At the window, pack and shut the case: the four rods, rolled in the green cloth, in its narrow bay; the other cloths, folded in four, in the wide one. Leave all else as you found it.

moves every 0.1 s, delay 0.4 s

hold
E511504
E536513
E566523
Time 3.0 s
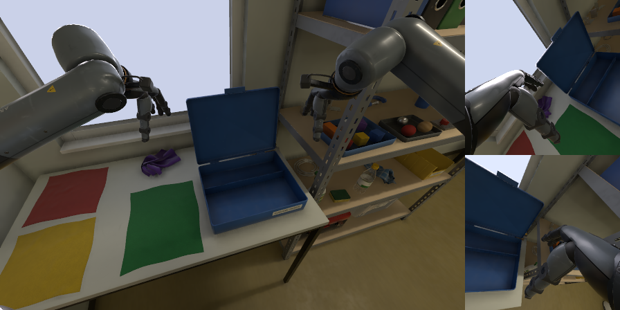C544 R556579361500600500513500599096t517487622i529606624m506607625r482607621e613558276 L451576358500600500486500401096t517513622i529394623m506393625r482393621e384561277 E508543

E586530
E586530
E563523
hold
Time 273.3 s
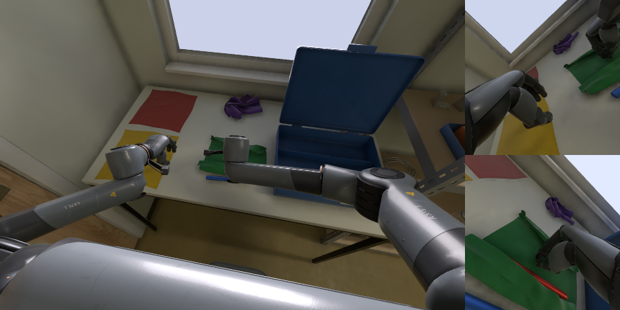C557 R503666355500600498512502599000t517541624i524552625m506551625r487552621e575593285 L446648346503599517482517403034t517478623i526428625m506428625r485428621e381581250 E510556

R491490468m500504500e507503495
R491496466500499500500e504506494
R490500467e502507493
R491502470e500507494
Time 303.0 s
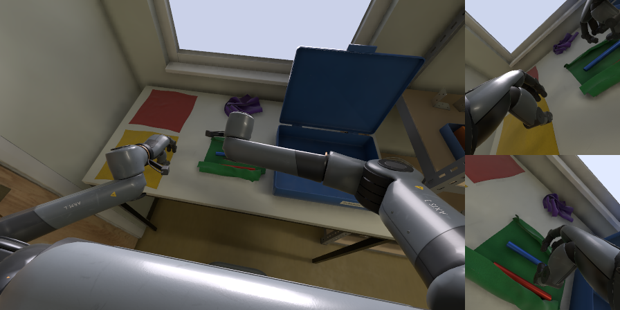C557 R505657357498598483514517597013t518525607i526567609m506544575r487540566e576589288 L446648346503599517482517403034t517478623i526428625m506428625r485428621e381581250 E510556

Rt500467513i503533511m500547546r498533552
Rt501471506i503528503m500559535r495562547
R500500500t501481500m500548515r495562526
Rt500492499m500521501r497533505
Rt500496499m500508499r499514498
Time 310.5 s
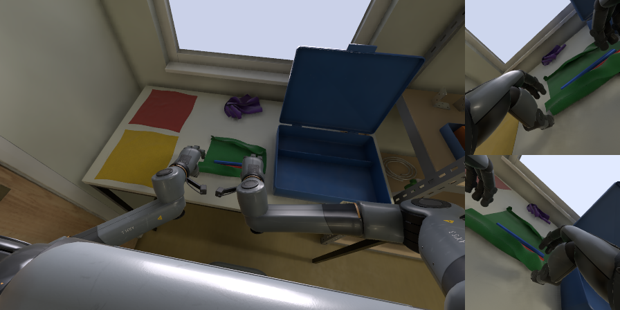C557 R516660332504596527514472595049t517514624i527580625m506580624r484580621e594597271 L471660343506595530483530406050t517486623i527420625m506420625r484420621e398605247 E510556

L500500500501500500500
L500500501
L500500502501500500500
L500500504502500500500
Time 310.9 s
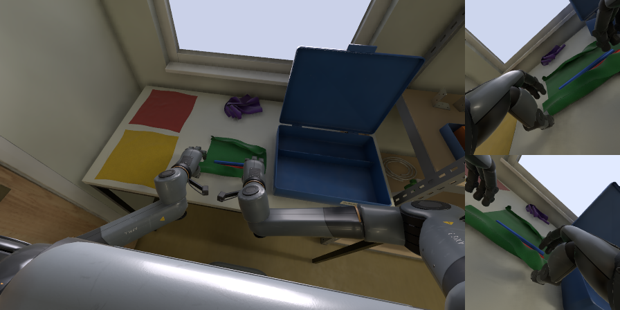C557 R517661332504595530514470594049t517514624i527580625m506580624r484580621e595597270 L472660343506595530483531406050t517486623i527420625m506420625r484420621e399606247 E510556

L500500505502500500500
L500501505502500500500
L500501505
L500503504
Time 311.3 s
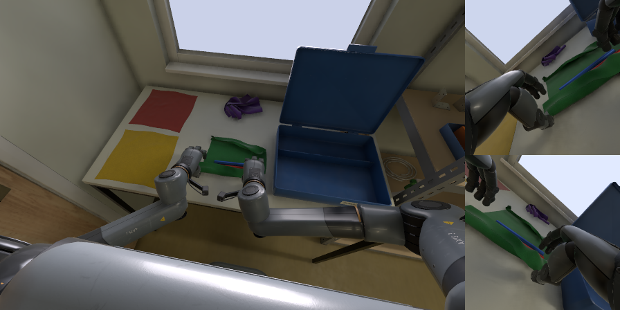C557 R517661332504595530514470594049t517514624i527580625m506580624r484580621e595597270 L472660344506595532483532407050t517486623i527420625m506420625r484420621e399606247 E510556

L501504503
L501505502
L501504503
L500503504
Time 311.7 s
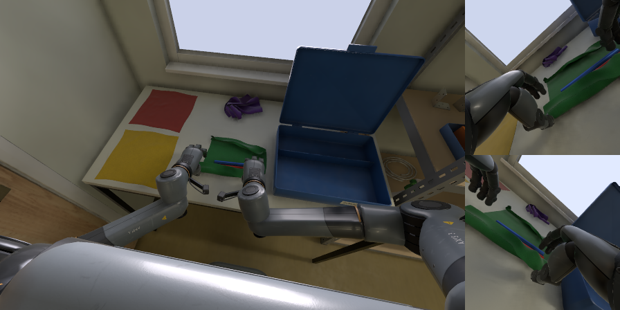C557 R517661332504595530514470594049t517514624i527580625m506580624r484580621e595597270 L472661346506594534483534408050t517486623i527420625m506420625r484420621e401607247 E510556

L501502505
L501501505
L501500506
L501500506
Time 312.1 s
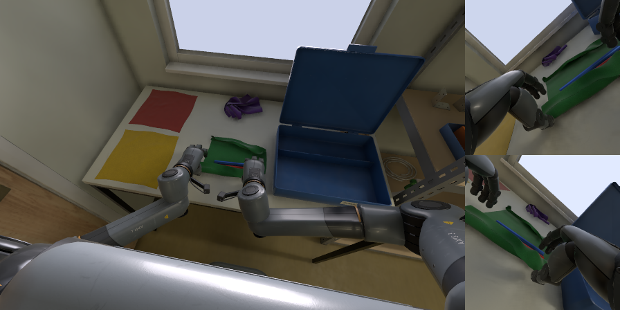C557 R517661332504595530514470594049t517514624i527580625m506580624r484580621e595597270 L472663348506594534483534408050t517486623i527420625m506420625r484420621e402608248 E510556

L501500505
L500500505
L500499505
L500499504
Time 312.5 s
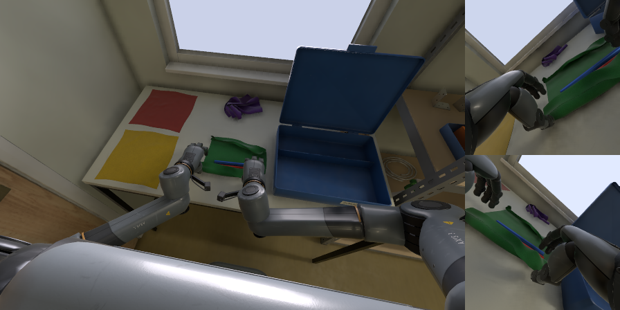C557 R517661332504595530514470594049t517514624i527580625m506580624r484580621e595597270 L473663350506594534483534408050t517486623i527420625m506420625r484420621e403609249 E510556

L500500503
hold
hold
hold
